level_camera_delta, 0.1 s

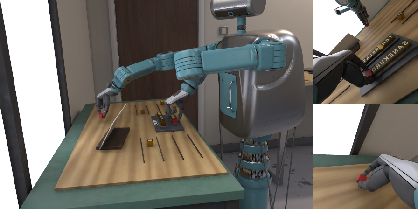R -287 347 1273, -16 97 -20, -79 0 62, 9, tips 15 28 124, 16 60 125, 7 44 67. L 66 355 1157, 1 100 -2, 99 0 13, 9, tips 16 -29 124, 16 -61 125, 7 -45 62. Base. Camera 401, -1 24 97, 100 4 0

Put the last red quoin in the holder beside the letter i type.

R500500500500500500491t501513497i502488496m500500498 L500500500500500500491t500497499i500503499m500500500 B500500500
